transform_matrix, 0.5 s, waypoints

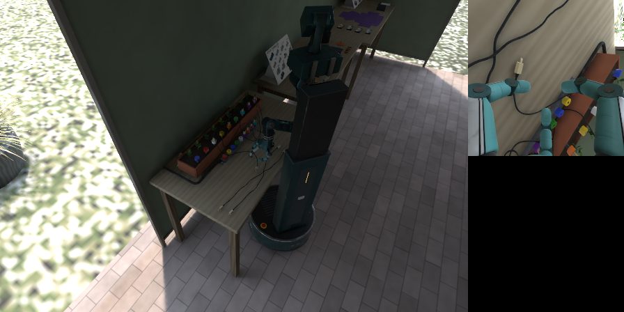R 61 249 913, 8 57 -82, 60 63 50, 56, tips 0 -37 141, 31 18 142, -31 18 142. Base. Camera -1005 710 2154, 65 -20 -73, -31 -95 -1
matrix: -0.800 0.595 0.078 0.061 0.525 0.630 0.572 0.249 0.292 0.498 -0.817 0.913; gripper: 0.056; thumb: 0.000 -0.037 0.141; index: 0.031 0.018 0.142; middle: -0.031 0.018 0.142
base: 0.000 0.000 0.000

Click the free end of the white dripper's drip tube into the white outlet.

matrix: -0.992 0.094 -0.080 0.052 0.023 0.775 0.632 0.242 0.122 0.625 -0.771 0.907; thumb: 0.000 -0.037 0.142; index: 0.031 0.018 0.141
